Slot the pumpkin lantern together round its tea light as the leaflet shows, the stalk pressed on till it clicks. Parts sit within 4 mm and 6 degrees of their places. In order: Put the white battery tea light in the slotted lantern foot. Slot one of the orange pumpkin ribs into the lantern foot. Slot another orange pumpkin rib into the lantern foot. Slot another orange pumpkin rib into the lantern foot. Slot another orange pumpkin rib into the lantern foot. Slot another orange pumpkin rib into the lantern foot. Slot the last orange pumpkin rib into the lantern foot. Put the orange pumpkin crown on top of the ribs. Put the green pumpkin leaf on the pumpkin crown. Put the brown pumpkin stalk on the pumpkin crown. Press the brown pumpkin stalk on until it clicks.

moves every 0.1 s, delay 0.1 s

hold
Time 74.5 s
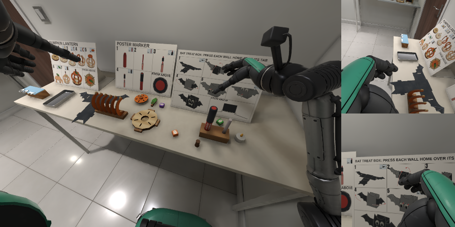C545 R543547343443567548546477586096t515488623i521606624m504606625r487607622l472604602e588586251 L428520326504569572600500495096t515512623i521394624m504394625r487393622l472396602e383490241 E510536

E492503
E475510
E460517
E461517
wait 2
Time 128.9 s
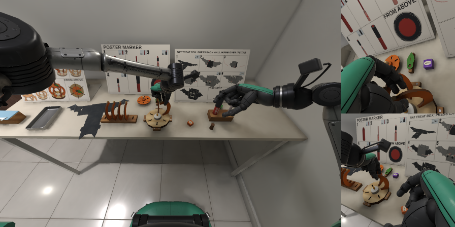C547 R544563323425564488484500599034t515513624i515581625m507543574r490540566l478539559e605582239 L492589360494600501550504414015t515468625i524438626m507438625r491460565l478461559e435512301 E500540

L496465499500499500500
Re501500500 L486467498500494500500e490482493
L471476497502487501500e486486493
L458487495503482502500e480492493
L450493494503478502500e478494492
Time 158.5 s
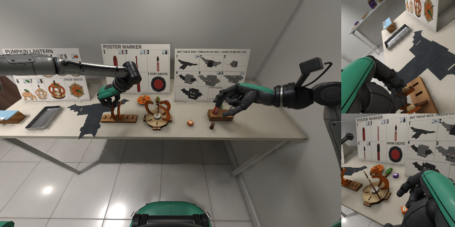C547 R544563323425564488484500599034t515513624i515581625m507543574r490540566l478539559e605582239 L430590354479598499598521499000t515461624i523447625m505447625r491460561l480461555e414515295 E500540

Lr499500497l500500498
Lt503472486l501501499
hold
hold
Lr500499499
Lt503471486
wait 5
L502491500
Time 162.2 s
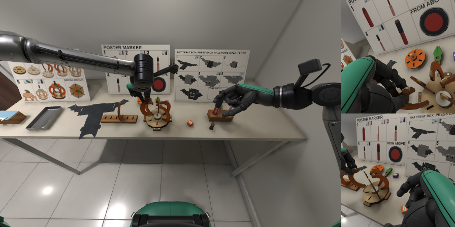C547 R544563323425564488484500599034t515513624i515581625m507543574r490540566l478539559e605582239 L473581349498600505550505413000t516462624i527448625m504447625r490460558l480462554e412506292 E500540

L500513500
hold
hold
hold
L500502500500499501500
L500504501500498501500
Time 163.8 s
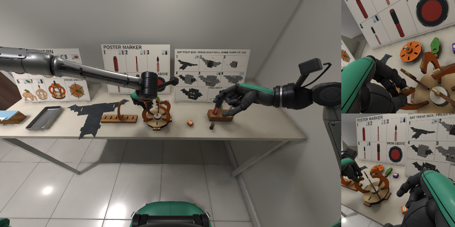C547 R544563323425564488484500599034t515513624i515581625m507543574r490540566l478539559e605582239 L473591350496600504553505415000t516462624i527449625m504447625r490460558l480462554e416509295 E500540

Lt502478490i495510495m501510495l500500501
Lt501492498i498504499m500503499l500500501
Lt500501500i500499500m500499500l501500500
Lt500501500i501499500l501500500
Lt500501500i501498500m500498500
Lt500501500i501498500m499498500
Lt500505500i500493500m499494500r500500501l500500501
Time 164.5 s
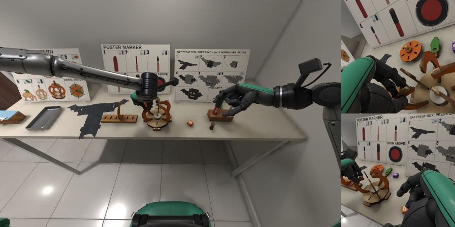C547 R544563323425564488484500599034t515513624i515581625m507543574r490540566l478539559e605582239 L473591349496600504552505415004t515465624i527446625m504445625r490460558l480462554e416509295 E500540

Li499493500m501494500r500501503l500500502
Lt500503500r500500506l500499504
Li498497500m502498500
Li498499500m502499500l500499503
Lr500500502
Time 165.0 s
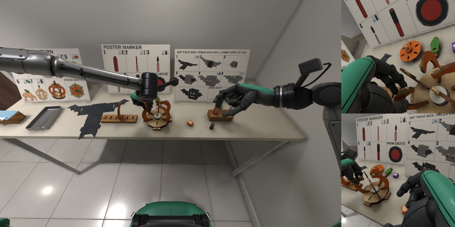C547 R544563323425564488484500599034t515513624i515581625m507543574r490540566l478539559e605582239 L473591349496600504552505415015t515469624i525438625m505438625r490460564l479461558e416509295 E500540

Li499500500r500500502
hold
L500498500
L500490499
L499480499
L498469500500498501500
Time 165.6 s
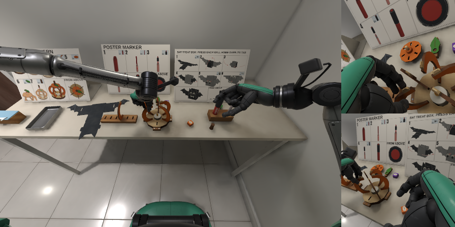C547 R544563323425564488484500599034t515513624i515581625m507543574r490540566l478539559e605582239 L473588349496600504553505415015t515469624i524438625m506438625r490460566l479461559e415508294 E500540

L495464500500495501500
L488470501501489501500e499486494
L482482502502484501500
L477491504503479502500
L473495504503476503500
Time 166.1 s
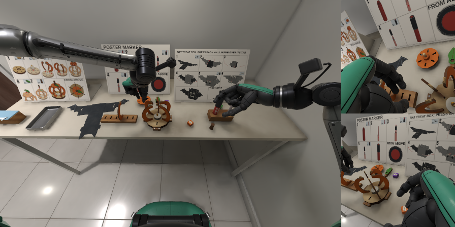C547 R544563323425564488484500599034t515513624i515581625m507543574r490540566l478539559e605582239 L467575350494600505567508426015t515469624i524438625m506438625r490460566l479461559e414503291 E500540

L470497504502473504500
L468499505502471504500e508503505
L468502505502470504500e510503506
L469504505502470504500
L470506505502472504500
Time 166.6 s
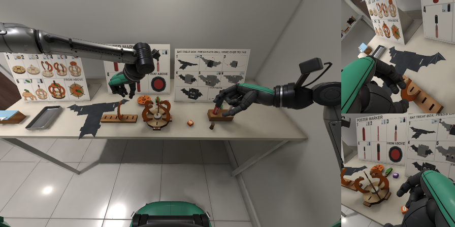C547 R544563323425564488484500599034t515513624i515581625m507543574r490540566l478539559e605582239 L450574353485599504594516469015t515469624i524438625m506438625r490460566l479461559e417505294 E500540

L472511504501475504500
L481516503500484503500
L490519501500493501500
L496513500
hold
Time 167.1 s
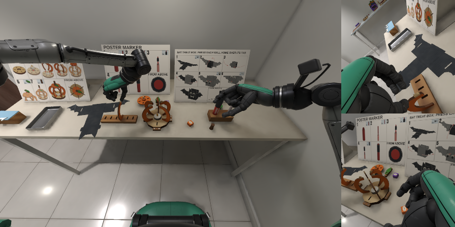C547 R544563323425564488484500599034t515513624i515581625m507543574r490540566l478539559e605582239 L440582354479598500598521499015t515469624i524438625m506438625r490460566l479461559e419511296 E500540

hold
hold
L499505500
L497510500
L497514500499500501500
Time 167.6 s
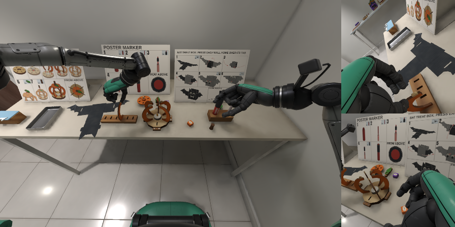C547 R544563323425564488484500599034t515513624i515581625m507543574r490540566l478539559e605582239 L440584354479598500598521499015t515469624i524438625m506438625r490460566l479461559e419512297 E500540

L497513500
L498513500500500500500e502504502
L498512500e502501501
L499507500e501502501
hold
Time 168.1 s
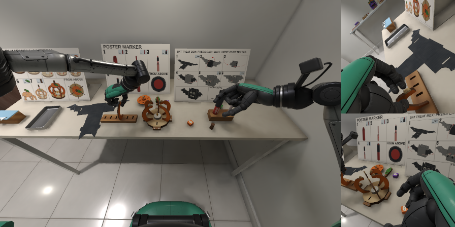C547 R544563323425564488484500599034t515513624i515581625m507543574r490540566l478539559e605582239 L438590354479598499598521499015t515469624i524438625m506438625r490460566l479461559e420514297 E500540

hold
hold
Lt500497500i500502500m500502500
Lt500495500i500504500m500504500
Lm500504500
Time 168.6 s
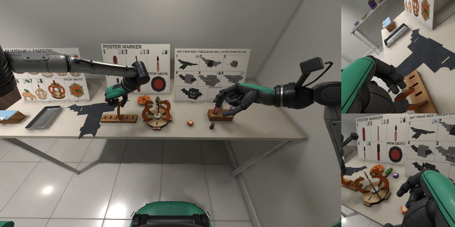C547 R544563323425564488484500599034t515513624i515581625m507543574r490540566l478539559e605582239 L438590354479598500598521499011t515466624i524440625m506440625r490460566l479461559e419514297 E500540

Lt500496500i500504500m500504500
Lt500496500i500504500m500504500
Lt500496500i500504500m500505500
Lt500496500i499505500m500505500
Lt500495498i499502499m500502499
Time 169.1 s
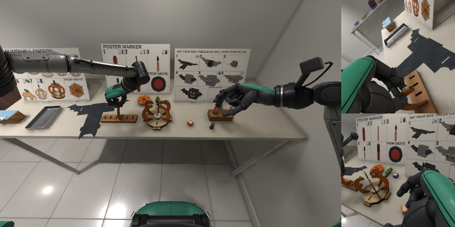C547 R544563323425564488484500599034t515513624i515581625m507543574r490540566l478539559e605582239 L438590354479598500598521499002t515463625i524445626m506445626r490460566l479461559e419514297 E500540

Lt501483493i498507497m499506496r500500498l500500498
Lt503472487i497511495m499511493r500500497
Lt504470485i497514493m499513492l501500497
Lt504471486m499514492r500500497
Li497514494r500500497l501499498
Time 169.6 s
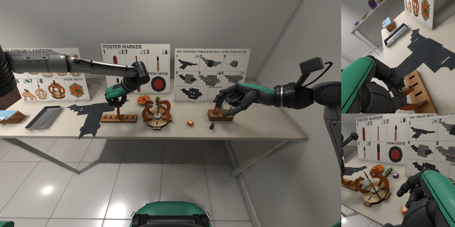C547 R544563323425564488484500599034t515513624i515581625m507543574r490540566l478539559e605582239 L438590354479598500598521499000t516460624i524446625m508446625r490460563l479461556e419514297 E500540

Lr500500497l500500498
Lr500500497l500500498
Ll501502499
hold
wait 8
L501491500
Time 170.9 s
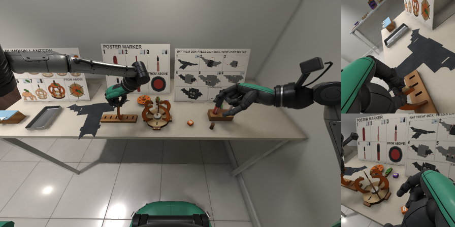C547 R544563323425564488484500599034t515513624i515581625m507543574r490540566l478539559e605582239 L438590354479598500598521499000t516460624i524446625m509446624r491460559l480462554e419514297 E500540

L503480500
L505465500
L507455500
L510449499e505475494
L515449498e513468493
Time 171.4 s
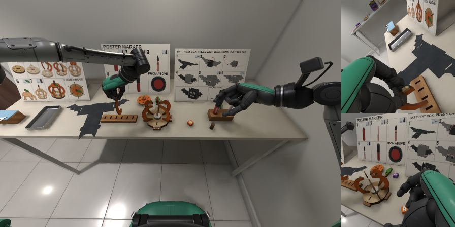C547 R544563323425564488484500599034t515513624i515581625m507543574r490540566l478539559e605582239 L441574354479598500598521499000t516460624i524446625m509446624r491460559l480462554e420506295 E500540

L529460494500500498500e521468494
L542474489500500496500e526476497
L550486486500500495500e530480498
L553494485500500494500e531487500
L553498486501500494500e529494502
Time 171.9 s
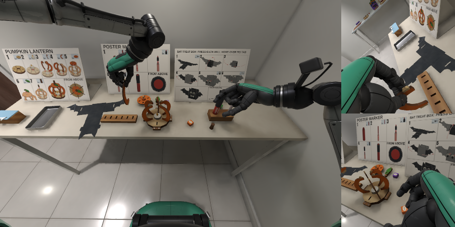C547 R544563323425564488484500599034t515513624i515581625m507543574r490540566l478539559e605582239 L460559349485599500599515499000t516460624i524446625m509446624r491460559l480462554e433494293 E500540

L551503486501500494500e527501504
L542513488500500495500
L530524491500500496500
L516530496
L506532499
